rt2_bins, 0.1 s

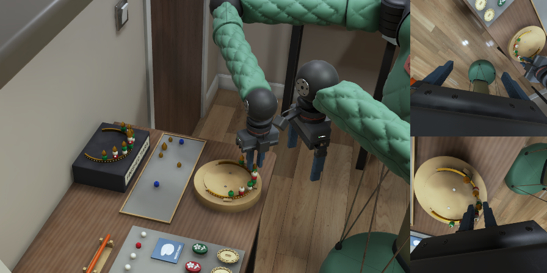R 603 -52 888, 0 0 -100, -100 -8 0, 20. L 608 207 1120, 0 0 -100, 0 -100 0, 110. Base. Camera 1145 1067 1948, -26 -74 -62, -95 31 3

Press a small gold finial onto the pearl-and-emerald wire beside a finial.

0 128 128 128 128 128 128 195 128 128 128 128 128 128 0 128 128 128
